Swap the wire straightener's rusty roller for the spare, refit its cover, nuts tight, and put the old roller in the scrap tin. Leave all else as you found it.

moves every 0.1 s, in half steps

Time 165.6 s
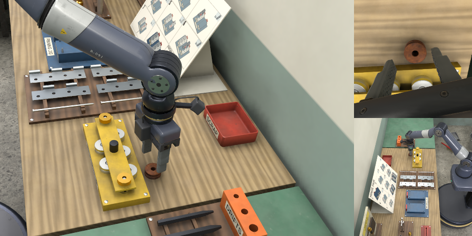C540 R506677416500600501552500415056e434576424

R499542494
R498534498500500500460
R498518500500500498460
R498506500500500500460
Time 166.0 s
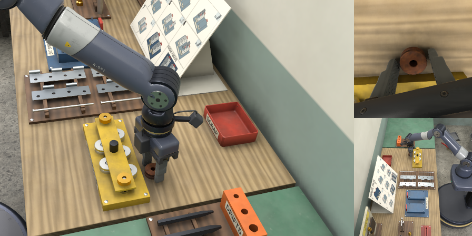C540 R506684415500600500552500415042e436580424

R498498500500500500460
R498498500500500500490
R498498500500500500490
R498498500500500500490
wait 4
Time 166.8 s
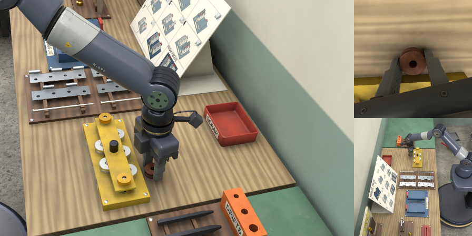C540 R506684415500600500552500415037e436580424

R500472500503504495500
R502442502505510491500
R505412505506514487500
R515400516508514486500
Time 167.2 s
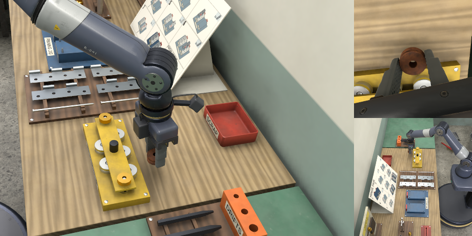C540 R508670416508600503545499411037e431573424

R545420545507516484500
R570460573507516484500
R584486587507516484500
R584494587505516483500
